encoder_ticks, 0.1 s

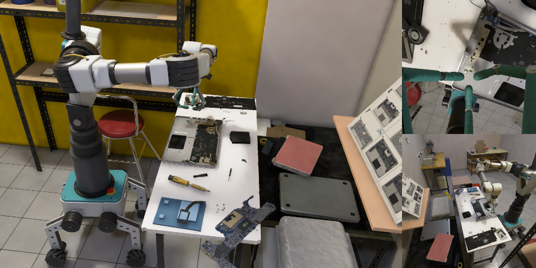R joints 110 17 -106 99 -82 76 5, 477 61 802, 1 0 -100, -26 -96 -1, 20, tips 0 -17 168, 14 8 168, -15 8 168. Torso joints 227. Camera 465 -1292 1668, 4 81 -59, 100 -2 4
3301,2240,842,3172,1113,2910,2103,20,0,-17,168,14,8,168,-15,8,168,227

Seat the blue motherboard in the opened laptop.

3302,2245,842,3174,1114,2911,2100,23,0,-19,168,17,9,168,-17,10,168,227
